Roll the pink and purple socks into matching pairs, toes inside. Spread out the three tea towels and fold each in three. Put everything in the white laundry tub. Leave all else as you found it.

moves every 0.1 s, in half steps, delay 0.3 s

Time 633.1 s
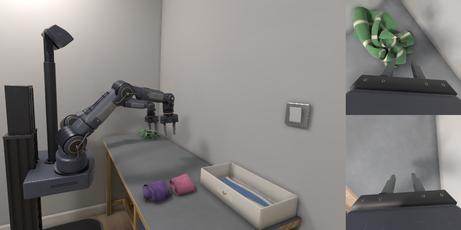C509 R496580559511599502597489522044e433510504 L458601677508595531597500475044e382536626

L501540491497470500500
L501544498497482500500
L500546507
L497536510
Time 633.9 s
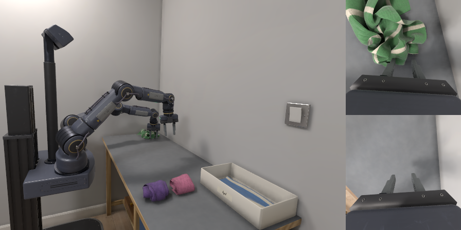C509 R496580559511599502597489522044e433510504 L459617676499596528600500503044e390548625

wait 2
L498498496500500500460
L498498496500500500460e500510503
L498498499500500500460
hold
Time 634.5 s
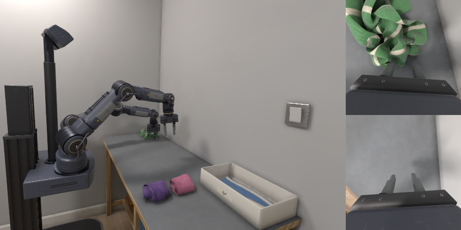C509 R496580559511599502597489522044e433510504 L459618676499596528600500502044e390549625

hold
L498498496501500498469
hold
L498498499
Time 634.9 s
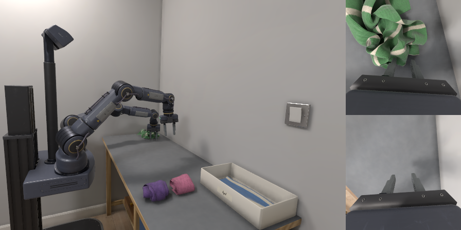C509 R496580559511599502597489522044e433510504 L459618676499596528600500502024e390550625

L498498499
hold
hold
R497498498502500501492 L498490496
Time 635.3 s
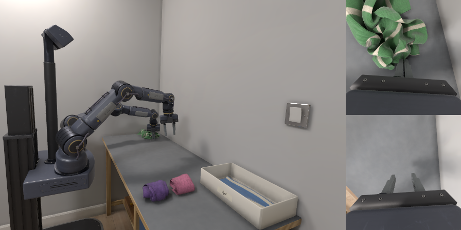C509 R496580559511599502597489522044e433510504 L459618676500596528600499503002e390549625

R497496498503498502500 L497480493499500502500
R496492499506496502500 L495464489
R493490500508496503500 L493454485
R491488499509496504500 L493446483498500499500
R493488500511496505500 L494444481497500500500
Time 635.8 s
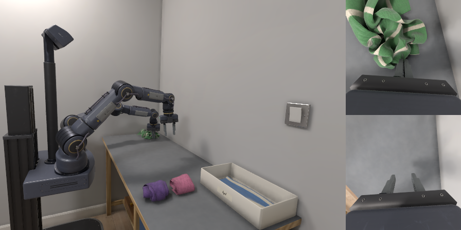C509 R496580559510599504597490522044e433510503 L459616676499596527600500502002e389547625

R493488500511494505500 L494442478497500500500
R491486499509494504500 L494442478497500500500
R488486499509496504500 L494444478497500500500
R488488499511496505500 L495444476497500500500
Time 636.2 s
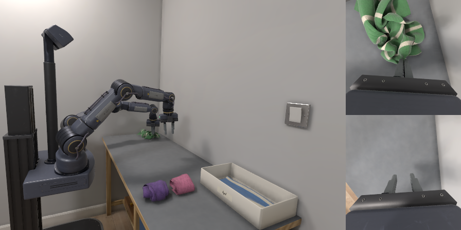C509 R494577559505599512596492525036e434509499 L458603671499597526600500503002e387539624

R491488499511496505500 L495446476498500496500
R491488499511496505500 L494446474497500493500
R488488499508496506500 L494446474497500490500
R488486499508496506500 L496446472497502490500e474472501
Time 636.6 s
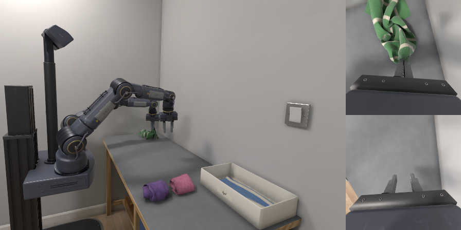C509 R493575560502598519596493528036e434508495 L457592667499597524600500503002e385532622

R488486499511496505500 L496448472497502490500
R487486498511496505500 L497448470497500490500
R487486498509498504500 L498446469497500490500
R487486498511498505500 L496446468497500490500
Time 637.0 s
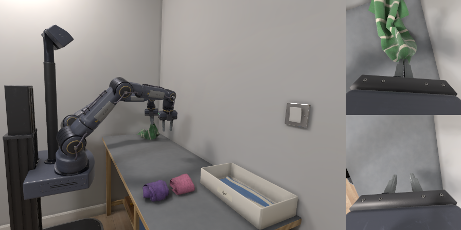C509 R491572560497597525595495530036e434507492 L457581662506597522600493502002e378525621

R487486498510496507500 L495448469497500490500
R488486499508496506500 L496450468497502490500
R488486499509496504500 L497450466499502492500
R487486498511496505500 L496450465499500492500
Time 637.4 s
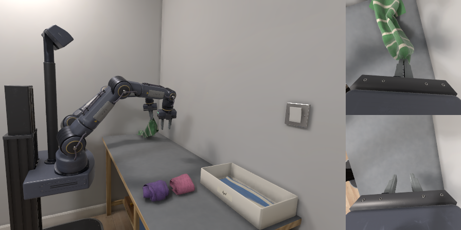C509 R488570559492594533595496532036e434506488 L456569655513597520599486502002e373518619

R487486498511498505500 L497448463497500490500
R487488498510498507500 L497450463497502490500
R487486498508496506500 L497452463497502490500
R487484498509496504500 L495450462497500490500
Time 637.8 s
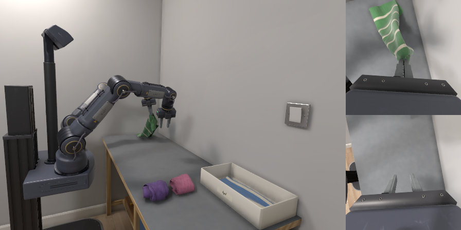C509 R486567560488591539594498535036e434505485 L456558648520596519598480502002e368512616

R487486498511496505500 L495452462497500490500e485486494
R486486499511496505500 L495452462497500490500
R486488499511498505500 L495454462499500492500
R487486498511498505500 L496454458
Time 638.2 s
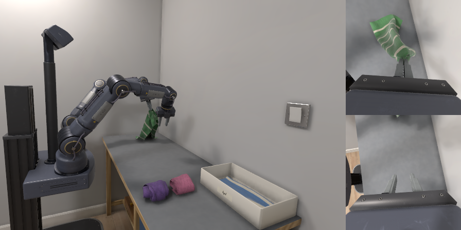C509 R483564559483588545593499537036e434505481 L455548640526595516596473502002e364508614

R487484498511498505500 L495452452501500496500
R486486499511498505500 L494450451501498496500
R486486499511496505500 L492448450501498496500
R486484499513496507500 L493448445502500497500
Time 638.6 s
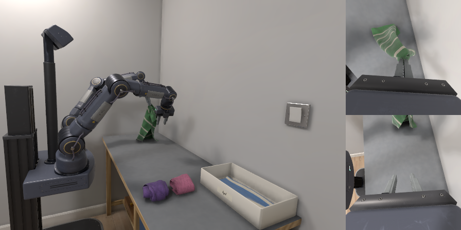C509 R480561559478582553592500539036e433504478 L454537630531594516595468502002e361504610

R484484498514498505500 L494450444502500497500
R484484498512498504500 L494452444501498496500
R484484501511498505500 L494454446501498496500
R484486501511498505500 L494456446501500496500
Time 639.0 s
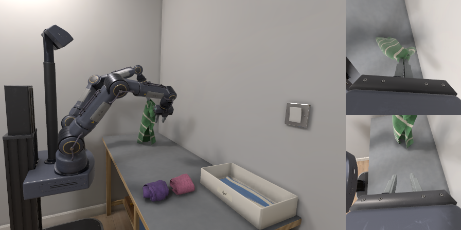C509 R478558560473577559591501541036e433504475 L453527620533593517594466502002e360500605

R487486501511498505500 L495462452501500496500
R489486502511496505500 L495468459501498496500
R489488502513496507500 L497474466502498497500
R490490503514498505500 L499480470502500497500
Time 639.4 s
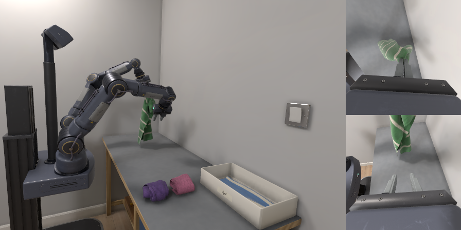C509 R475555560470570564591500542036e432504472 L452518608536592518593463503002e361498600

R493490503512498504500 L501494478
R494490505509498504500 L501510488
R495492506506500505500 L501532491499500502500e498504513
R496492505506500502500 L500548493498498503500
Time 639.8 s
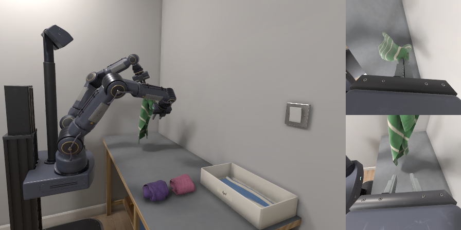C509 R473553560466563570590500544036e433504470 L452513601538590519592461503002e361497598

R495494504504500501500 L500544497
R496496502503500502500 L498530499497500500500
L497514500
L497504500
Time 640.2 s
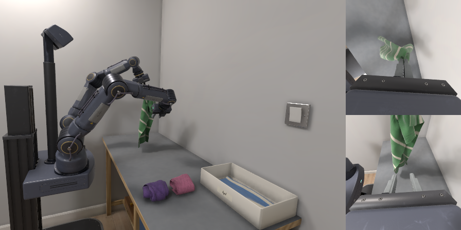C509 R472552562464558573590500544036e434505469 L453521600536591519593462504002e360497600

hold
hold
hold
hold
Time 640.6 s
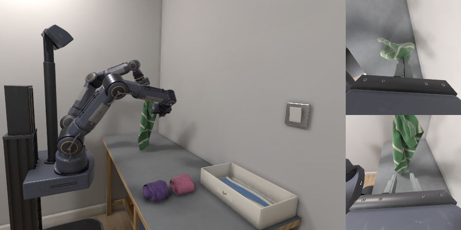C509 R472551562463557573590500544036e434505469 L453524600536592518593463505002e359497601

hold
hold
hold
hold
